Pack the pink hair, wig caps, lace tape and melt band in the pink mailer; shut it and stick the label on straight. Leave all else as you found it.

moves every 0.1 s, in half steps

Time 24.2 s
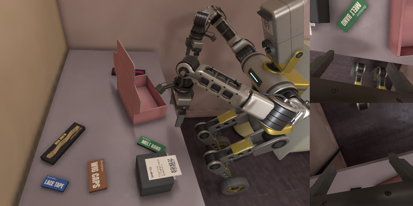C544 R567629472500600500510500401110e600587535 L540634375500600500490500599110e604591344

hold
R500496500 L500496500
R500482500e500482500 L500482500e500482500
R500466500e500464500 L500466500e500464500
R500454500e500454500 L500452500e500454500
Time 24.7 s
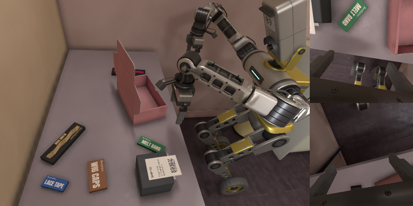C544 R567625472500600500510500401110e600583535 L540630375500600500490500599110e604587344

R500448500e501454499 L500446500e500454503
R500452500e501458499 L500452500e500456503
R500458500e500460500 L500458500e500460500
R500460500e500460500 L500460500e499460499
R500460500e500458500 L500460500e500460500
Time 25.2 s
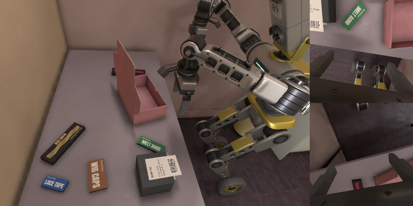C544 R567611472500600500510500401110e600571535 L540616375500600500490500599110e604575344

R500464500e499462501 L500466500e501462499
R500476500e499468501 L500478500e500466497
L500492500e500484497
hold
hold
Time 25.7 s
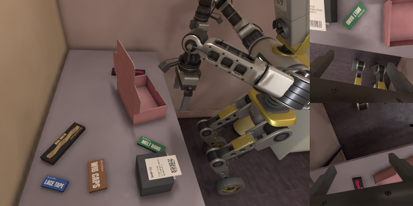C544 R567608472500600500510500401110e600565535 L540613375500600500490500599110e604569344

hold
hold
R484512493500498500500 L503510473500512500500
R467528486500496500500 L508522442500526500500
R448548476500494500500 L511536409500536500500
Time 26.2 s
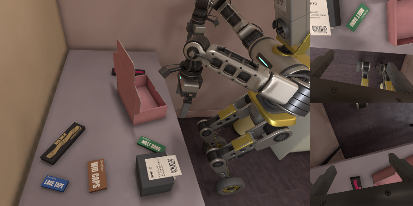C544 R562611470500600500512500401110e598566534 L541615367500600500502500600110e605571340

R434560471500492500472 L515542391500540500473e536526441
R425568469500492500500 L517548379500546500500e542528441
R421570467500490500500 L516548375500550500500e541530448
R421570467499490501500 L516548375500556500500
R421570467499490501500 L517548376500558500500
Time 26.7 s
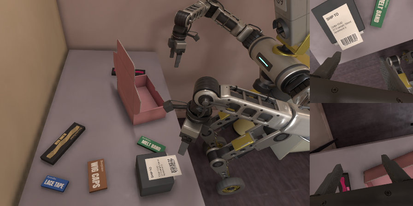C544 R544628463501600500520500402082e586574521 L545627338500600500542500591083e616579325

R425568469500492503500 L517548376500556500500
R430562470500492503500 L517546376497554500500
R445548476499492501500 L516546378497550500500e512524487
R463532484500494500500 L515544385500544500500e501522496
R480514492 L512536408500538500500e496520502
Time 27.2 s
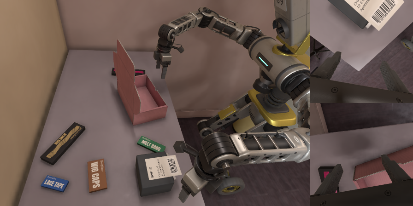C544 R528642456501600500527500404082e579583507 L549639305500600501578499562083e620587320

L508524436499532501500e492512503
L503510470499520501500
L500502492
R500500500
hold
hold
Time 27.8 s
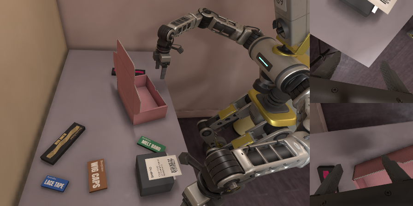C544 R527643456500600500527500404082e578583506 L550643296500600500587500550083e619589321

hold
hold
L499500501
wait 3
B503500498
B513500492
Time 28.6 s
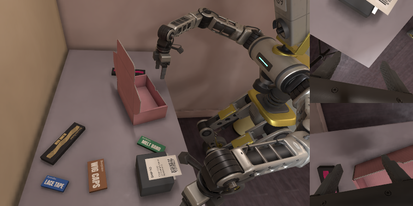C544 R527643456500600500527500404082e578583507 L550643297500600500587500550083e618589321

B528500483
R496504502500500500500 L496502502 B542499474
L494502503 B552498468
B559498464
B561498462
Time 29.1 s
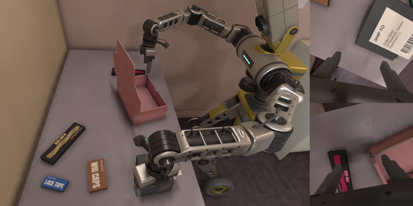C544 R507643468500600500517500401082e563583514 L514643308499600500591500541083e584589325

R500500500 B559498463
B553498466
B545499472
B533499480
B518500489
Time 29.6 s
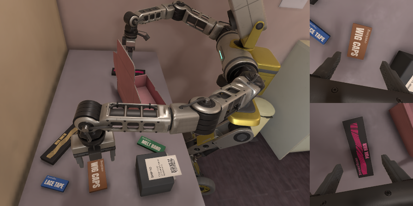C544 R485643486500600500506500400082e546583525 L473643326500600500595500530083e545589334

R503498497 L506498497
hold
hold
hold
hold
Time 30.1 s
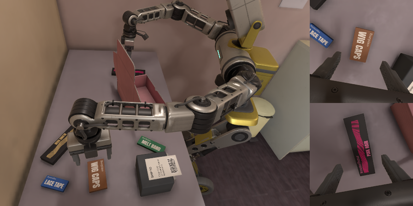C544 R484643486500600500505500400082e545583525 L472643326500600500596500530083e544589334

hold
L500520500
L500546500
L500572497
L500586497
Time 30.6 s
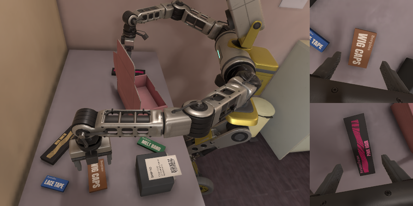C544 R484643486500600500505500400082e545583525 L472652326500600500596500529083e543593334

L500582497
L499570499
L499550499
L500534500
L500518500
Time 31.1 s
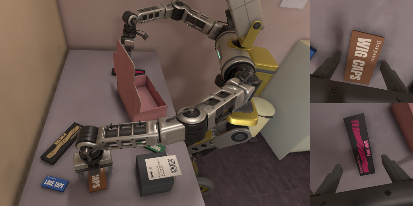C544 R484643486500600500505500400082e545583525 L472669326500600500596500530083e542600335

hold
hold
L500498500499500499469
hold
L500500500500500500500
hold
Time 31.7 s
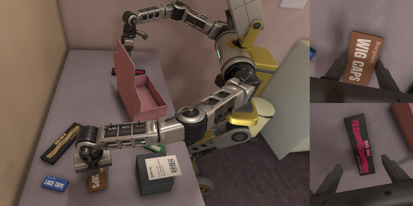C544 R484643486500600500505500400082e545583525 L472669326500600500596500530058e542601336

L500496500
L500476500
Re499500499 L500454500e505472494
L500444500
L500450500
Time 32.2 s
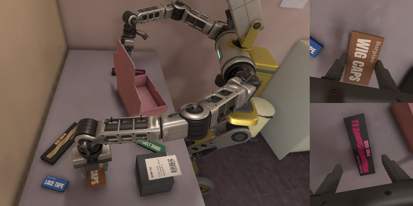C544 R484643486500600500505500400082e545583525 L472660326500600500596500530057e543596334

L500472500
L500490500
hold
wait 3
L501502499
hold
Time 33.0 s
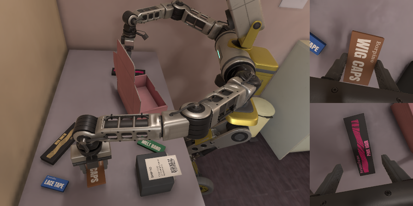C544 R484643486500600500505500400082e545583525 L472657326500600500596500530057e543595334

hold
hold
R500520500 L523492513
R500544500 L548480528
R500568500 L569470540
R497580500 L584464551
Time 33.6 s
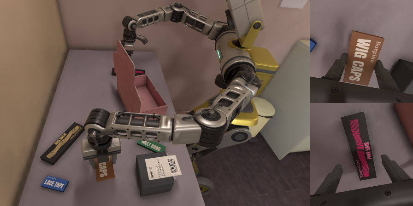C544 R484649486500600500505500400082e544587525 L478655329499600500596501530057e552593326

R499582499 L595462559
R500570500 L603462563
R500554500 L607468564
R499538501500500500469 L608478566501498499500
R500522500 L610488567501496499500
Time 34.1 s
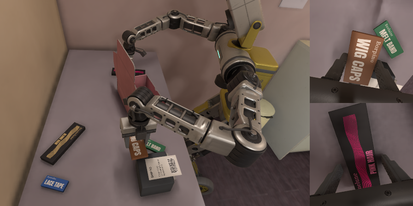C544 R484668486500600500505500400069e543596524 L507645347499600500595501530057e572594315

R500508500 L608496569501496499500
L600500577500494497500
L586500589501494496500
L546500603503494497500e455478516
R500502500 L497500615501492499500e405456537
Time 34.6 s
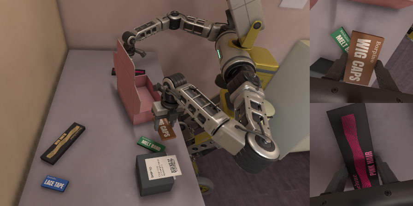C544 R484668486500600500505500400056e543596524 L530645369499600500594501535057e576595313

R500484500 L462498620501492499500e378448561
R500460500 L447498618501494499500e377454579
R499444499 L443498619501494499500
R501446499 L443498619
R500464500 L440498619501496501500
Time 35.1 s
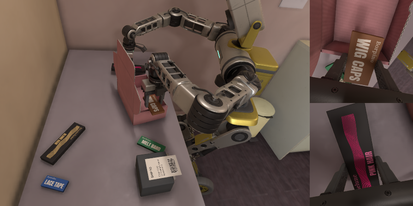C544 R484660486500600500505500400056e543592525 L520645397501600499592500540057e545584334

L442502618
L450530604e438500598
L460566583
L475588550
R500500500 L489594520
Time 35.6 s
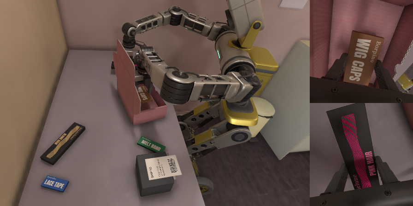C544 R484657486500600500505500400056e543591525 L507656424500600499591500541057e530587357

L496578504
L499554501501500501516
L500528500
hold
hold
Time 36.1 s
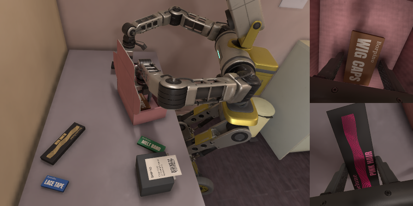C544 R484657486500600500505500400056e543591525 L507668424500600500591500541073e528593358

hold
hold
R504474487500518500500 L501470499e503482497
R512448470500536500500 L504438493e508466488
R523428440500550500500 L512406481e518450475
R532430413500558500500e496450463 L521396465e527448459
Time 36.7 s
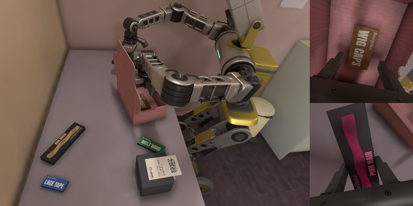C544 R487646477500600500477500403056e543585523 L508654421499600500591500541073e530587355

R539450391500568500500e491456448 L539418435
R544478380500574500500e488470437 L555454403
R547494374500576500500 L561484388499492501500
R547496374500572500500 L563498383502484504500
R547498374500564500500 L561504382502480507500
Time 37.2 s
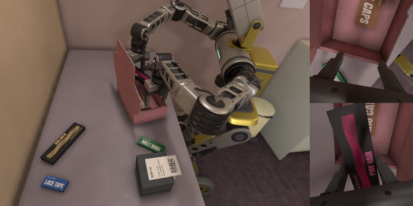C544 R499641445500600501422500437056e541577505 L523645395497600501588502548073e549584330

R544504377499554499500 L550506382502476507500
R538532395497538500500 L502506387502474507500
R527564421499524501500 L451510388503472508488
R514588458500512500500 L419512391505468510500
R502594489 L410510394506464511500
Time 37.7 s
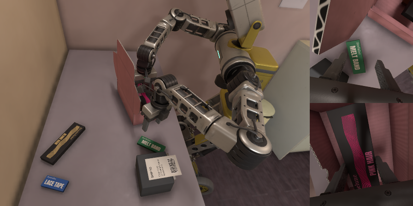C544 R506653424500600501409500459056e539583486 L518646368489599503574506567061e573594314

R499576504e494534495 L406510398506464511500
R499552504499500501516 L406510398507464512500
R500524500 L406510396507462512500
R500504500 L405508397509464514500e482494508
R499472501 L405510400509468511500e469488512
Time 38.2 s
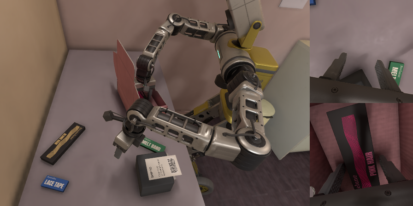C544 R506664424500600500409500459072e538588485 L491649338476597506545506589061e574595314

R500444506 L406508398509470511500e460488517
R502412513 L408508400507472510500
R508396524501504499500 L413510405507476510500
R522416556501524499500 L428508425506480508500
R538452591500548500500 L449504447506482508500
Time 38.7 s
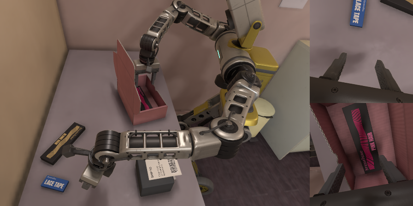C544 R509643433500600500405500470072e540575494 L470651315468594507524500597061e560594321

R549478612500574500500 L472502474503488506500
R553492616500592500500e540450609 L488500492
R553500616500602497500e550454602
R550500610500602497500
R540500586501590499500
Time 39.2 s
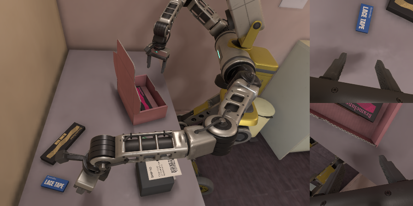C544 R523641463500600500414500552072e552563522 L467651313466594507520500598061e557594323

R528500561501572499500
R514502532501540499500
R505502510500514500500
R500502500500502500500
R500500500
hold
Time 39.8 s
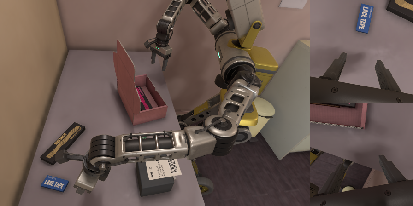C544 R525641468500600500430500572072e557561528 L467651313466594507520500598061e557594323

B509500500
B524500500
B540500499
B549500499
B551500499
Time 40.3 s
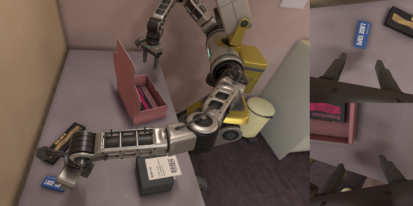C544 R511641470500600500430500572072e542561530 L453651315466594507520500598061e542594324

B544500499
B531500499
B514500500
hold
hold
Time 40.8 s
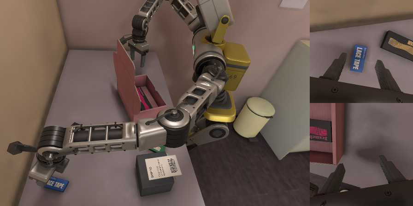C544 R496641472500600500430500572072e528561532 L438651317466594507521500598061e528594326

hold
hold
hold
L501522499
L501548499
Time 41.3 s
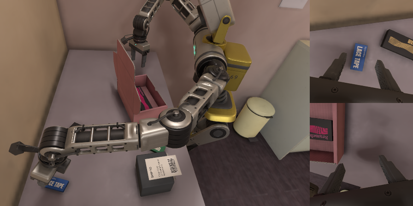C544 R497641472500600500430500572072e529561532 L439652317466594507521500598061e528595326

L500566497
L500566497
L501556499
L501538499500498500500
L500518500
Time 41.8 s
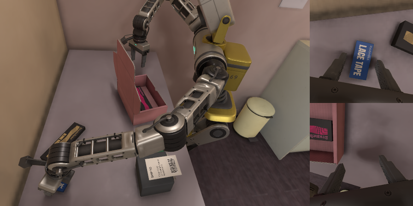C544 R497641472500600500430500572072e529561532 L439668316466594507520500598061e527601327

L499506501
hold
L500500500500500500468
hold
hold
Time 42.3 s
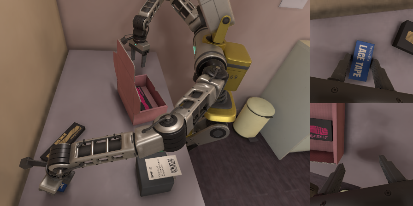C544 R497641472500600500430500572072e529561532 L439668316466594507520500598036e526601327

hold
L500496500
L500476500500500500493
L500454500500500500504
L500444500
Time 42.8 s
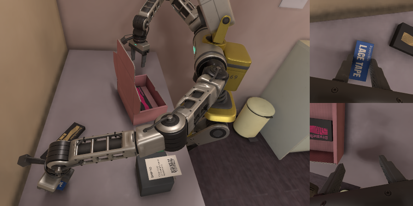C544 R497641472500600500430500572072e529561532 L439664316466594507520500598034e527599327

L500450500
L500470500
hold
hold
hold
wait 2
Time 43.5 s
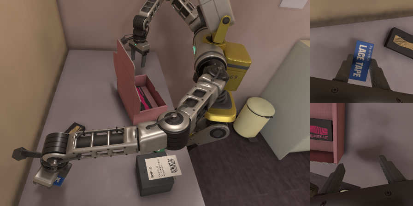C544 R497641472500600500430500572072e529561532 L439657316466594507520500598034e528597326

B495500501
B483500503
B468500506
B456500509
B451499510
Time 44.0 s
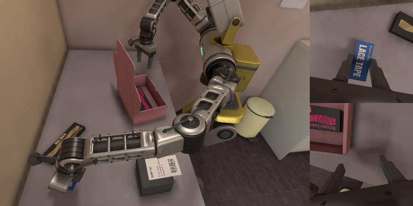C544 R506641470500600500430500571072e539561530 L449657313466594506519500598034e541597324

B455499509
B467500507
B484500503
hold
hold
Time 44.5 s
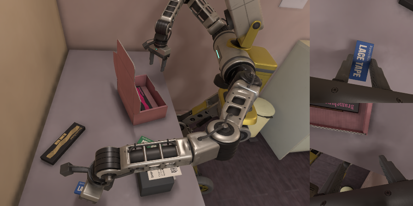C544 R523641466500600500428500569072e552561527 L470657308466594506516500599034e559597321

hold
hold
hold
L501472501499508499500
L507446510499516499500
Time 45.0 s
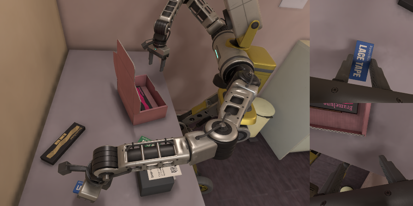C544 R522641466500600500428500569072e551561527 L469655308467594506518500598034e558597321

L530440539500520497500
L556454572500522497500
L574474591500524497500
L581492601500528497500
L583500605500532497500
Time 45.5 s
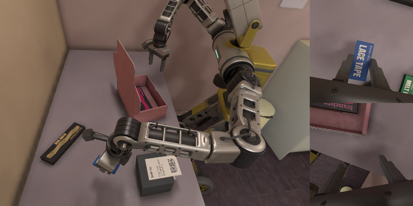C544 R522641466500600500428500569072e551561527 L484645327470595512539501592034e572595314

L584500606500534497500
L586500608501536496500
L586502608501536496500
L583502608501538499500
L586502608503538500500
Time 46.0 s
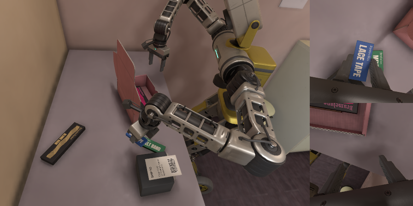C544 R522641466500600500428500569072e551561527 L504644352476595519564501577034e583598311

L586500608504536498500
L583500608504532498500
L572500614503530500500
Re500500500 L555500620503528500500e444482513
L514500623503524500500e402468529
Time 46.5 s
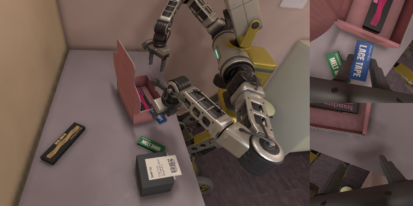C544 R522641466500600500428500569072e551561527 L526644384483595527585500552034e579596312

L474498621503520500500e374460549
L450500621503516500500
L437498620504512501500
L432498617
L430500616
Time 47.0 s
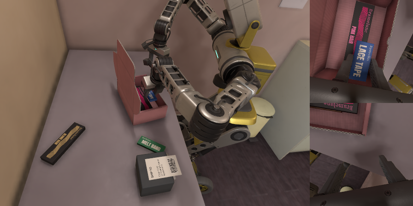C544 R522641466500600500428500569072e552561527 L516644412486594531591500541034e547588331

L432508614e413488608
L436522607
L456550574
L477574536
L490570510
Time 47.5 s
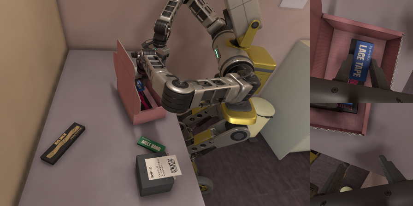C544 R522641466500600500428500569072e551561527 L501653437486594531591500541034e531591352

L497550503500500500516
L500526500
hold
hold
L500496500
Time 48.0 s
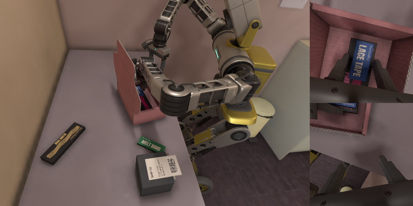C544 R522641466500600500428500569072e551561527 L501660438486594531591500541050e530595353

L500472500497498500500
L505446491493496496516e503460503
L528432464480490487500
L550432435467484480500
L551446430461482480500
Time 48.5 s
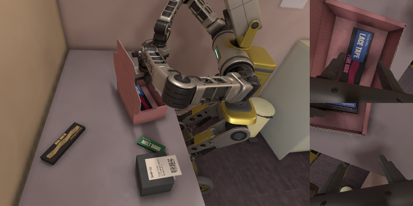C544 R522641466500600500428500569072e551561527 L506647430492598517588499547066e532584352

L541464445464484483500
L523484470478490488500
L508496488491496495500
hold
hold
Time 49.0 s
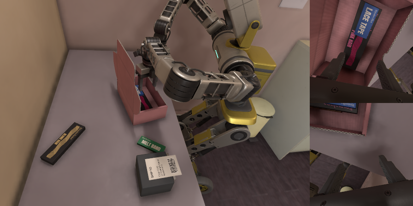C544 R522641466500600500428500569072e551561527 L512642423500600500584500554066e532580354

hold
hold
hold
L497500500
hold
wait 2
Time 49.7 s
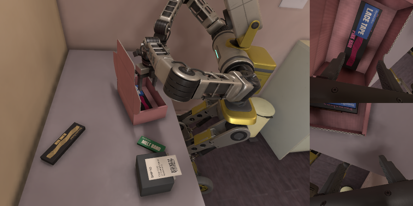C544 R522641466500600500428500569072e552561527 L511642423500600500584500554066e532580354

B500500503
B499500513
B497500527
B495500541
R500500497 L501500499 B494500552
